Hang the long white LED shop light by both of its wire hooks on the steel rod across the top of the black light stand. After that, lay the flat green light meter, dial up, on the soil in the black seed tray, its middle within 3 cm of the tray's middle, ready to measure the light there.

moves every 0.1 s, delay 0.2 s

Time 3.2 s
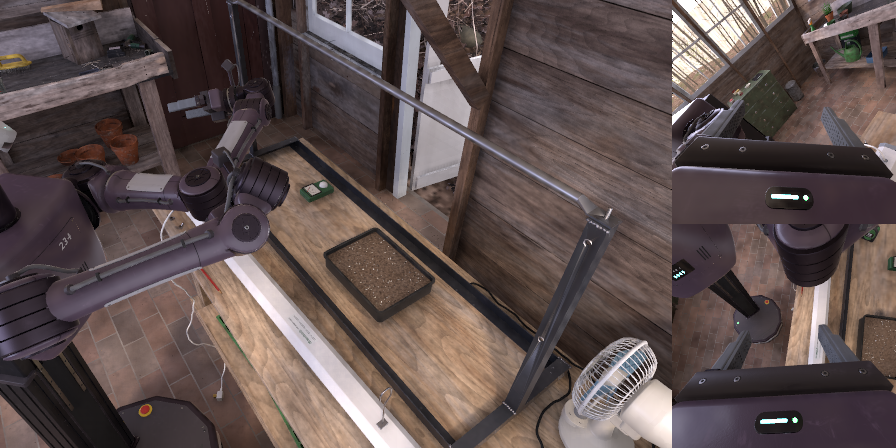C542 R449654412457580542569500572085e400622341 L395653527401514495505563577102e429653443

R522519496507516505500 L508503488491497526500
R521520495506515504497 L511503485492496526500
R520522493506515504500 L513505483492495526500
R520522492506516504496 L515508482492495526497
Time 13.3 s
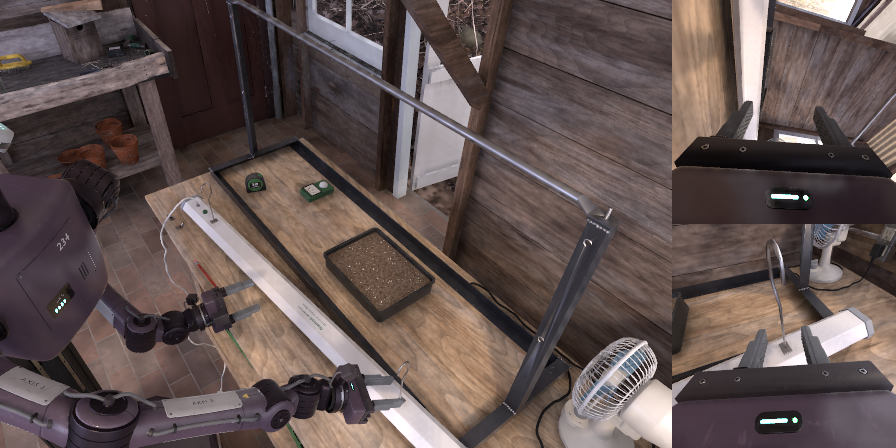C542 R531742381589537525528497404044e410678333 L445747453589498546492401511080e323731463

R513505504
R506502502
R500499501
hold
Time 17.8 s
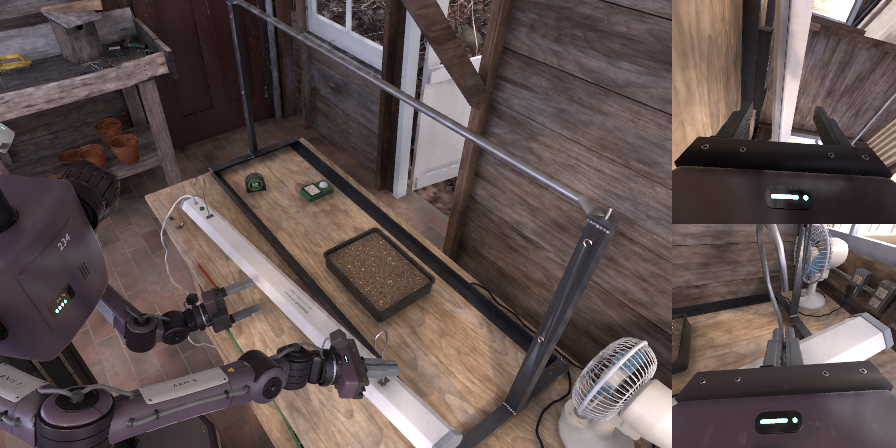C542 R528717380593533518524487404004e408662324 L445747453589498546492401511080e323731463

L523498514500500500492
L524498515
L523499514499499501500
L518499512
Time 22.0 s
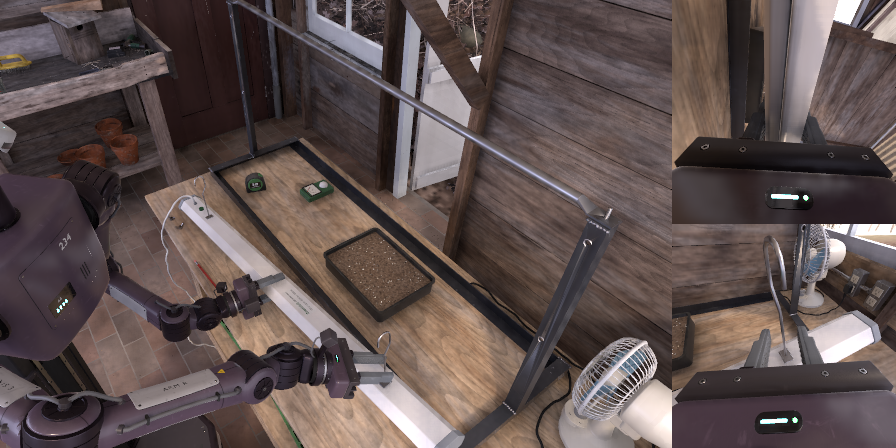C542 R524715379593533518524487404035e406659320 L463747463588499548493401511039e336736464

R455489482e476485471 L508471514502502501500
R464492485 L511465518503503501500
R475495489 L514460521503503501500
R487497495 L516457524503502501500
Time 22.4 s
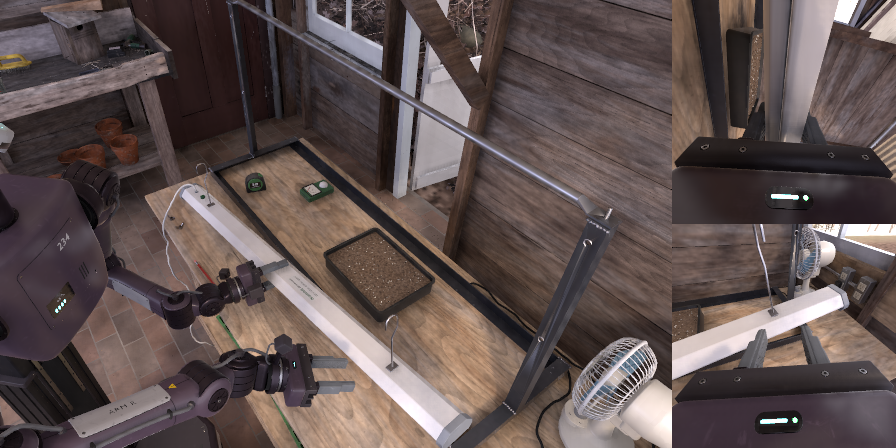C542 R503710372593533518524487404045e396652305 L466736469588500547494401510039e337736467

L516455524503502501500
R499499500 L516454525504502501500
L515453524504502501500
L514454524503502501500
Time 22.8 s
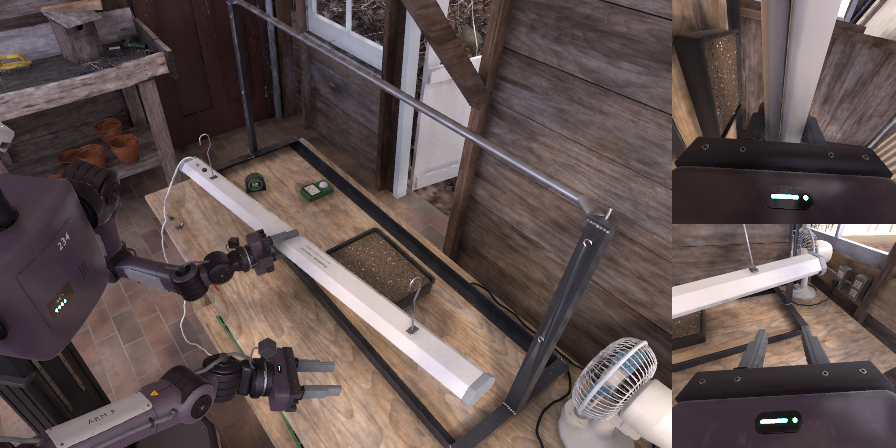C542 R498709370593533518524487404045e391651300 L474718479589500545496400507039e343737474

L514453524503502501500
L515454524504502502500
L517456525
L521461526503501501500
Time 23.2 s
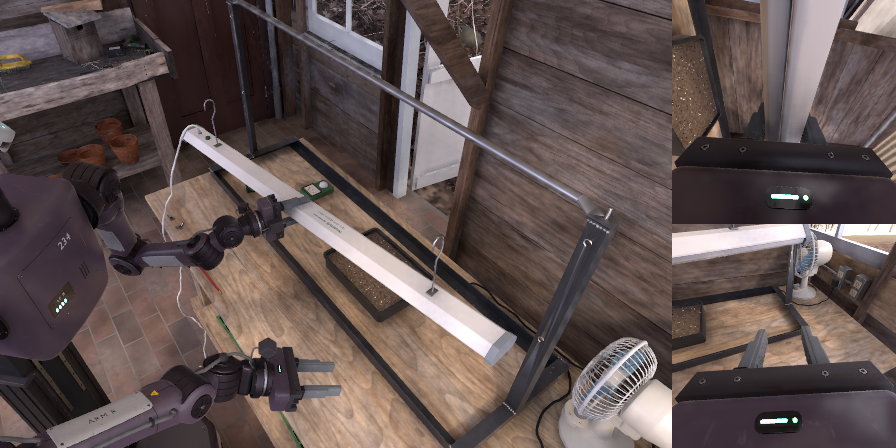C542 R498709370593533518524487404045e391651300 L481699491590500544498400504039e354738480

L524465526503501501500
L527470525
L529475525503501501500
L530481525
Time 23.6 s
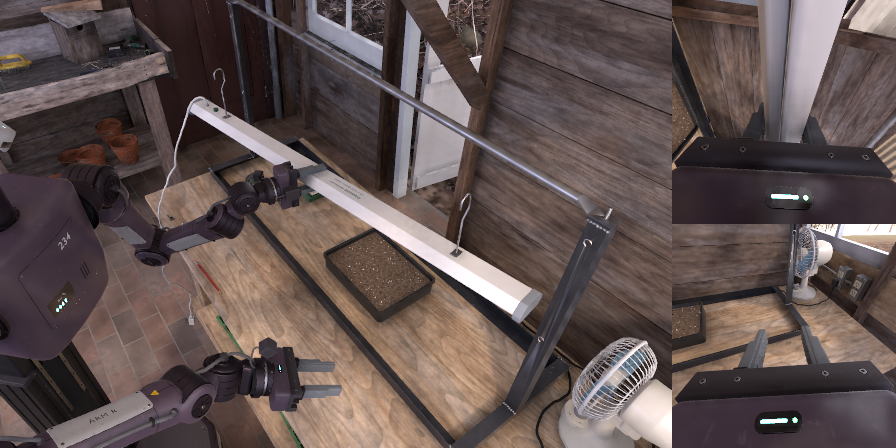C542 R498709370593533518524487404045e391651300 L491685501590500543499400502039e369735486

L531485524
L533487523
L533487522e532486500
L531485521501502501500
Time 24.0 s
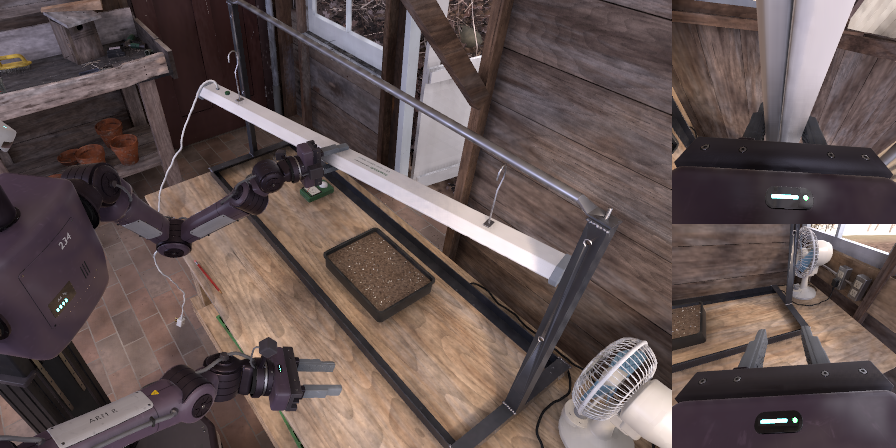C542 R498709370593533518524487404045e391651300 L507676515590500544499400500039e383730490

L528482518
L519474512
L509468505
R497498498500500499500 L502465500
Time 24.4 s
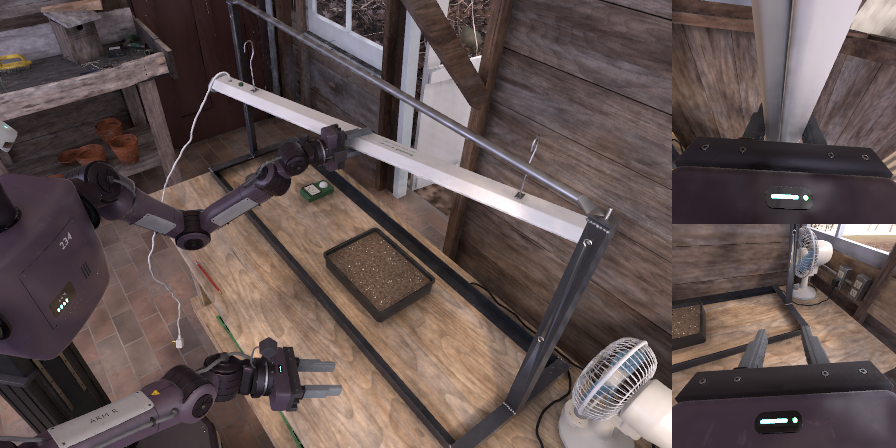C542 R499709370593533518524487404045e391651300 L521670525590500543500400501039e396723490

L498465498
L498465497
L498467498e516485498
L498473498e514487498
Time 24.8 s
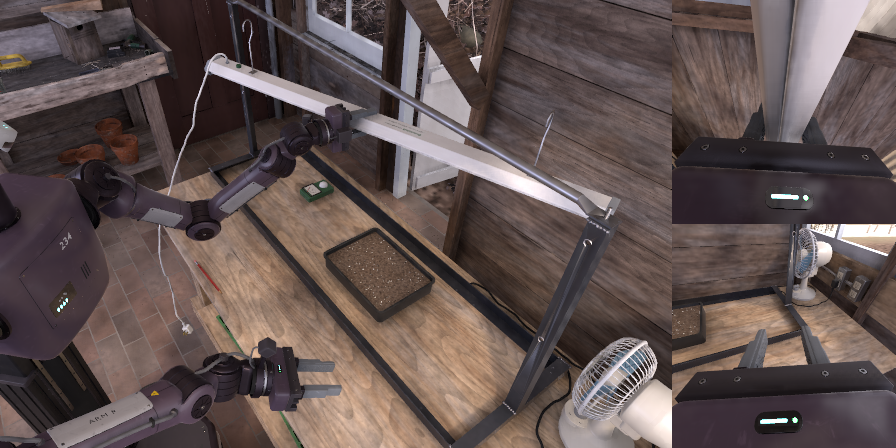C542 R498709370593533518524487404045e391651300 L523657526590500543500400500039e404716493

L498480498e510490499
L498487498
hold
hold
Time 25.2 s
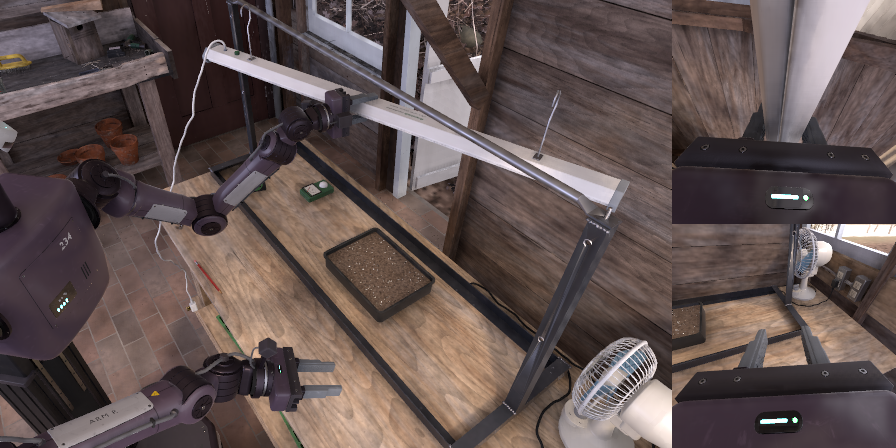C542 R498709370593533518524487404045e391651300 L523647526590500543500400500039e409711492

hold
hold
R498499498 L497496497
R498500497 L496495496
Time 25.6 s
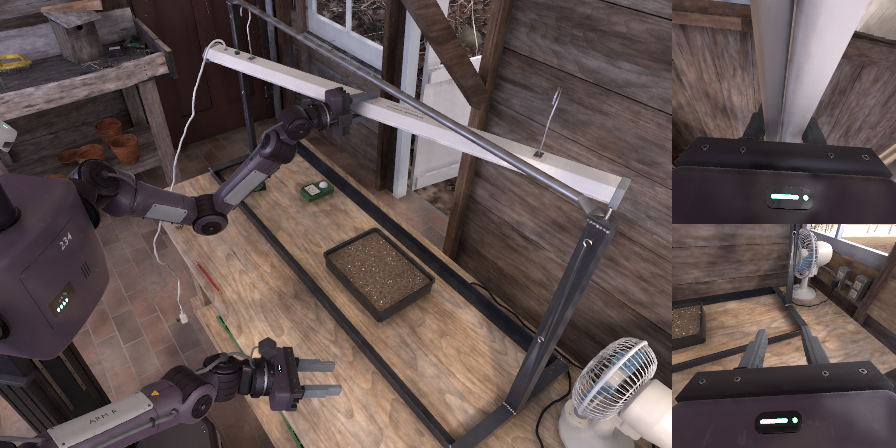C542 R498709370593533518524487404045e391651300 L523647526591500543500400500039e410711492

hold
R497499497
L498496499501501501500
hold
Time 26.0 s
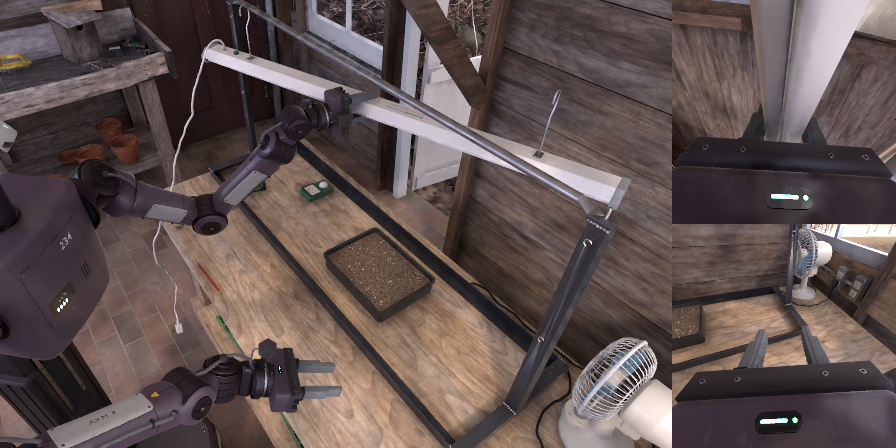C542 R498709369593533518524487404045e391651300 L523647525590500543500400500039e409711492

hold
hold
hold
hold
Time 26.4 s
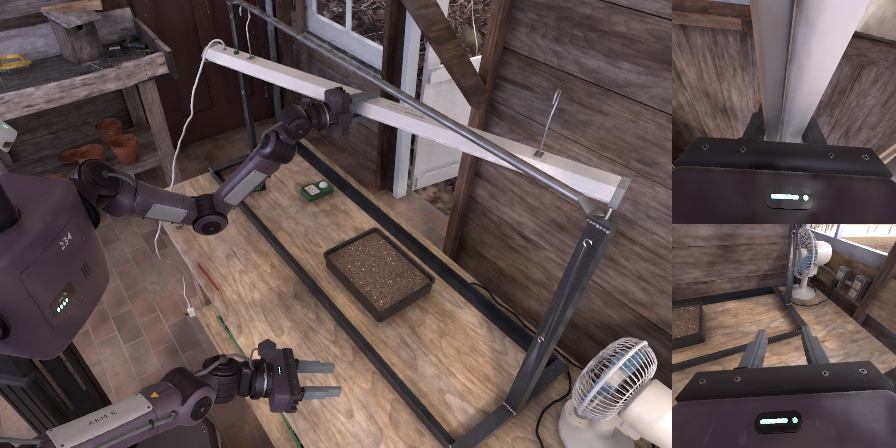C542 R498709369593533518524487404045e390651300 L523647526590500543500400500039e410711492

hold
hold
hold
hold
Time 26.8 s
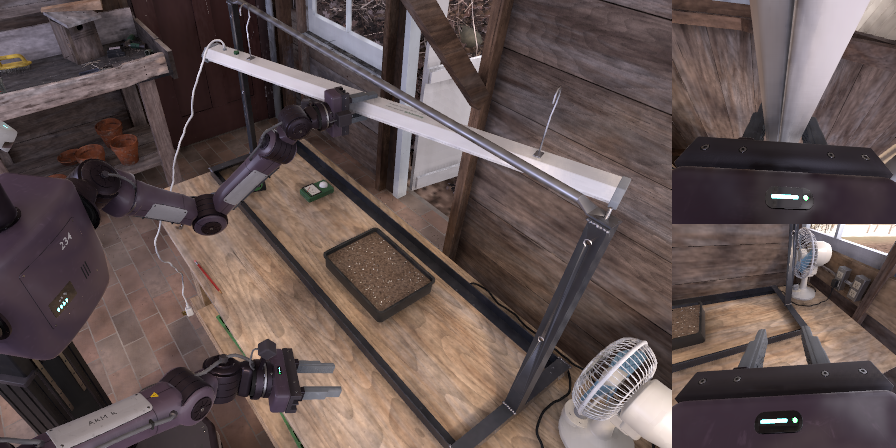C542 R498709369593533518524487404045e390651300 L523647525590500543500400500039e410711492

hold
L497496498
hold
hold
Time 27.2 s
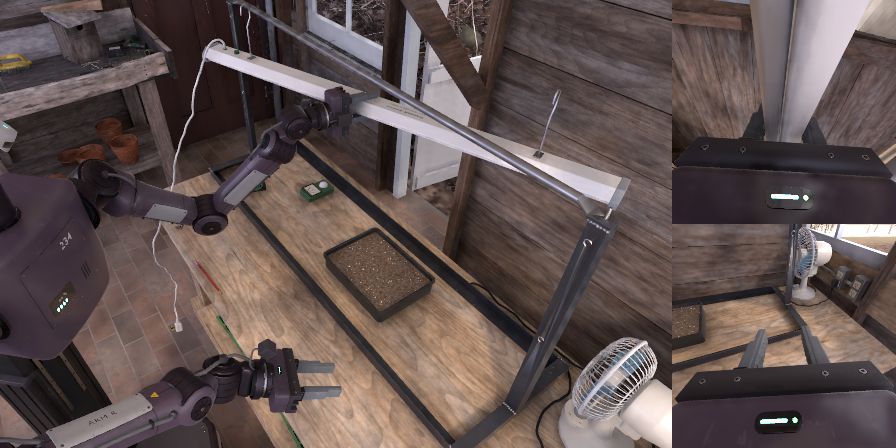C542 R498709369593533518524487404045e390651300 L523647525590500543500400500039e410711492

hold
hold
hold
hold
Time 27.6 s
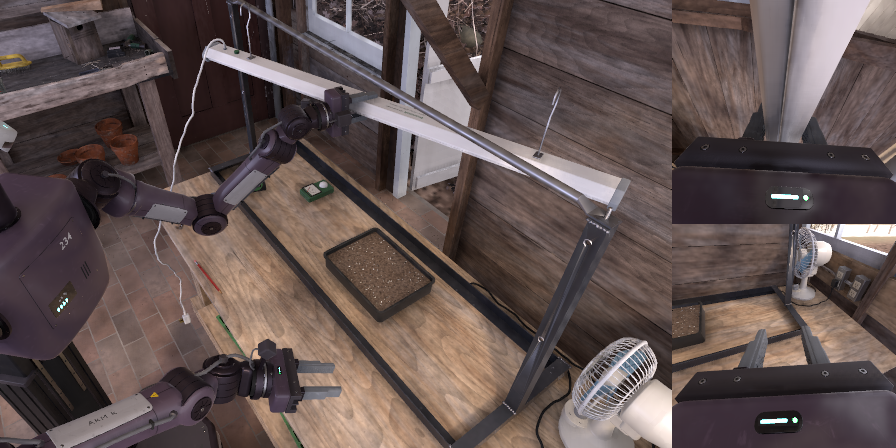C542 R498709369593533518524487404045e390651300 L523647525591500542500400500039e410711492

hold
hold
L497496498501500501500
hold
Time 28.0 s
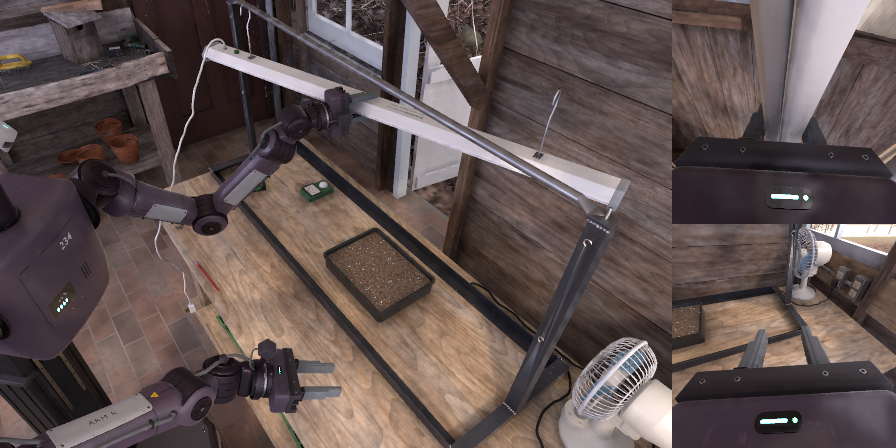C542 R498709369593533518524487404045e390651300 L523647525591500542500400500039e410711492

hold
hold
hold
hold
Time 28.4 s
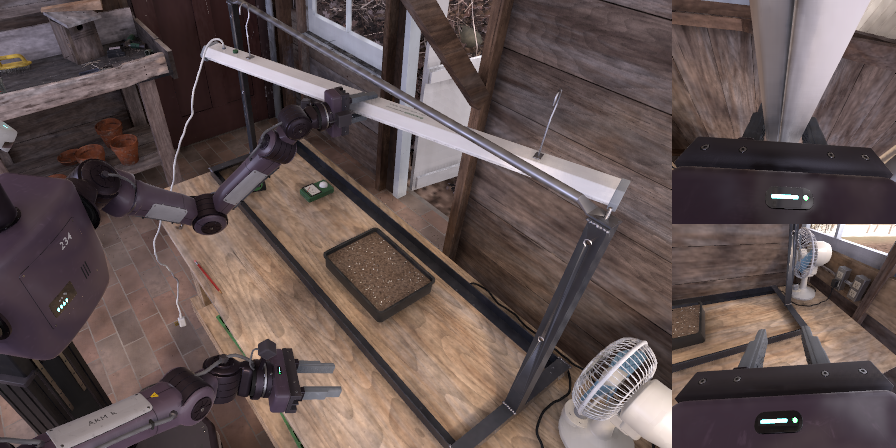C542 R498709369593533518524487404045e390651300 L523647525590500543500400500039e409711493

hold
hold
hold
hold
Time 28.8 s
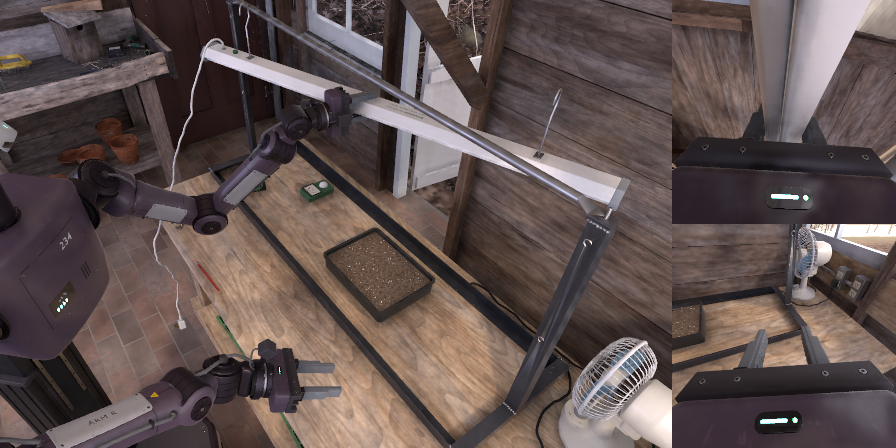C542 R498709369593533518524487404045e390651300 L523647525590500543500400500039e409711493

hold
hold
hold
hold
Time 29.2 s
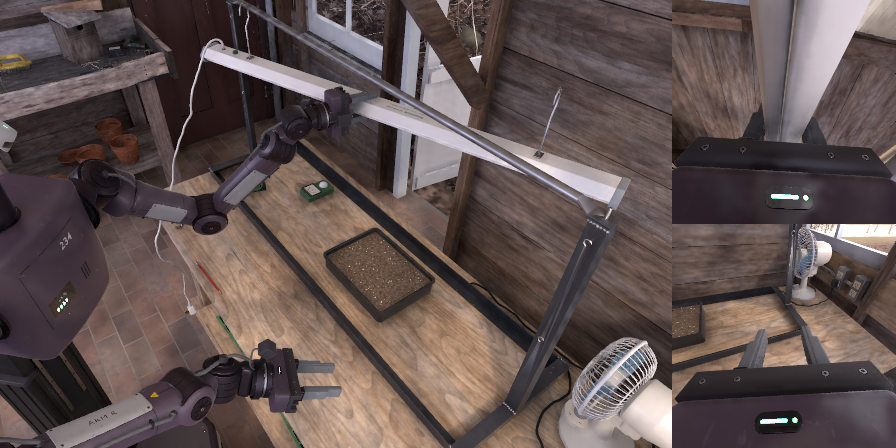C542 R498709369593533518524487404045e390651300 L523647525590500543500400500039e409711493

hold
hold
hold
hold
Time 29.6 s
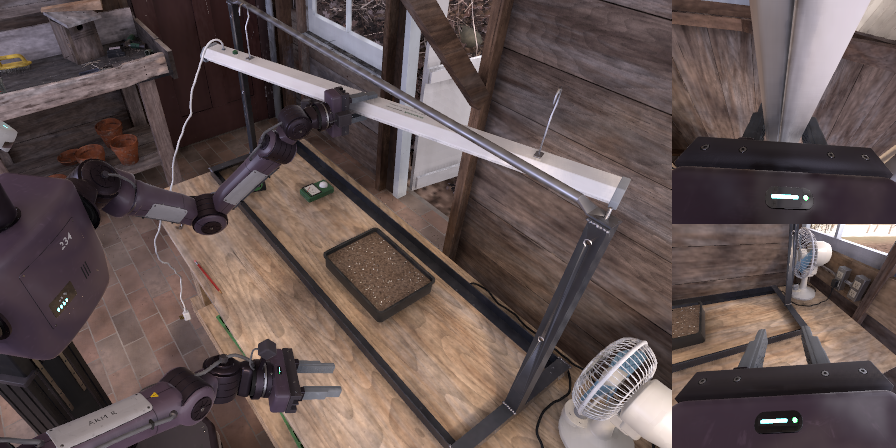C542 R498709369593533518524487404045e390651300 L523647525590500543500400500039e409711493

hold
hold
hold
hold
